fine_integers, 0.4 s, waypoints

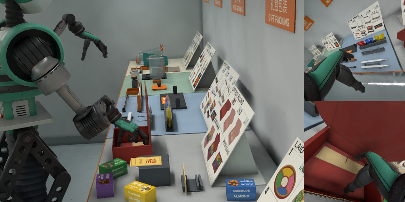R 410 35 41, 1 0 -100, 88 -48 1, 96, tips 15 -12 123, 24 105 124, 6 106 125, -9 41 66, -21 39 59. L 418 478 368, -1 -1 -100, -100 0 1, 96, tips 15 12 123, 21 -106 124, 4 -106 125, -13 -107 122, -28 -104 102. Base. Camera -198 -1546 697, 40 88 -26, 90 -43 -6
41023,3540,4095,26933,16016,63,9600,1498,-1226,12289,2403,10540,12436,639,10610,12495,-948,4074,6571,-2096,3936,5915,41751,47837,36810,22147,-22156,-20,9600,1503,1198,12309,2111,-10566,12424,399,-10619,12530,-1256,-10691,12154,-2815,-10437,10222,0,0,0

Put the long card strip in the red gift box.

40754,2892,3700,27156,15799,84,9600,1507,-1203,12281,2398,10560,12429,633,10631,12492,-953,4050,6491,-2121,3987,5867,41753,47824,36809,22147,-22156,-22,9600,1503,1198,12309,2111,-10566,12424,399,-10619,12530,-1256,-10691,12154,-2815,-10437,10222,-2,5,3
